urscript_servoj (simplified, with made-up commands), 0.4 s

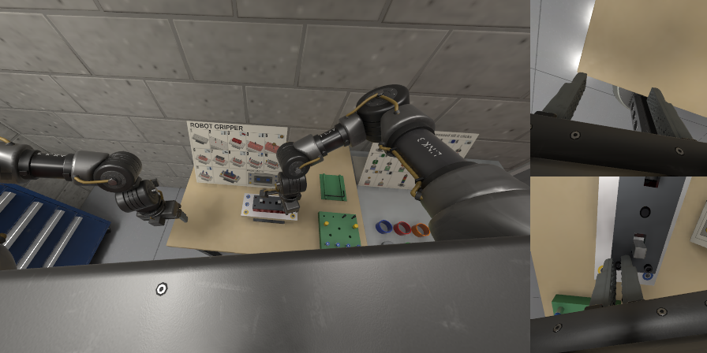R joints 78 10 -121 109 -62 -21 -95, 374 -99 113, 0 0 -100, 98 21 0, 8. L joints 82 49 -123 127 -60 -27 -17, 336 317 150, 0 0 -100, 0 -100 0, 76. Torso joints 914. Base. Camera 118 -4 794, 51 -3 -86, -6 -100 0
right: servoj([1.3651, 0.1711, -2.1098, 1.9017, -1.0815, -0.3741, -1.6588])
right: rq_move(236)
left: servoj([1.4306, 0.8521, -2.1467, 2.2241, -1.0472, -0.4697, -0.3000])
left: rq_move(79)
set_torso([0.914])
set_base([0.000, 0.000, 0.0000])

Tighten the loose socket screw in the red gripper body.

right: servoj([1.2999, 0.2067, -2.0088, 1.8943, -1.1797, -0.4071, -0.7667])
right: rq_move(254)
left: servoj([1.4298, 0.8510, -2.1472, 2.2256, -1.0476, -0.4723, -0.2976])
set_base([0.000, 0.000, -0.0005])
